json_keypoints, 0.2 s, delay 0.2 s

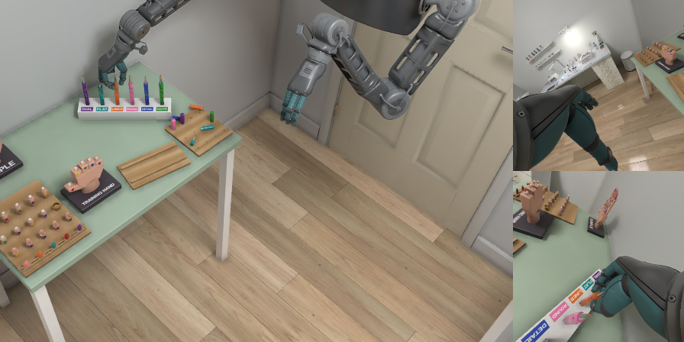R 468 -643 889, -9 6 -99, 80 -59 -11, 14, tips 15 32 124, 23 62 125, 6 62 125, -10 40 66. L 459 -3 1138, 0 0 -100, -100 0 0, 96, tips 15 12 123, 21 -106 124, 4 -106 125, -13 -107 122. Base. Camera 1612 474 2301, -58 -29 -76, -52 85 7
{"right": {"points": [479.4, -649.9, 1008.1, 454.5, -632.5, 890.8, 482.0, -652.6, 887.0], "thumb": [15.0, 32.4, 123.9], "index": [23.4, 61.7, 125.4], "middle": [6.1, 61.6, 125.2], "ring": [-10.0, 40.3, 65.8]}, "left": {"points": [459.5, -2.6, 1257.9, 401.4, -2.7, 1138.0, 517.4, -2.7, 1137.9], "thumb": [15.0, 12.0, 123.1], "index": [21.1, -105.7, 124.2], "middle": [4.0, -106.2, 125.3], "ring": [-12.6, -106.9, 121.5]}, "base": [0.0, 0.0, 0.000]}

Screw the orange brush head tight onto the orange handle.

{"right": {"points": [480.8, -646.4, 1010.1, 451.1, -646.2, 892.5, 485.9, -645.6, 888.9], "thumb": [15.0, 31.4, 123.9], "index": [23.2, 61.8, 125.4], "middle": [6.1, 61.7, 125.2], "ring": [-10.0, 40.3, 65.9]}, "left": {"points": [459.6, -2.8, 1257.9, 401.5, -2.7, 1138.0, 517.5, -2.8, 1137.9]}, "base": [0.0, 0.2, 0.000]}
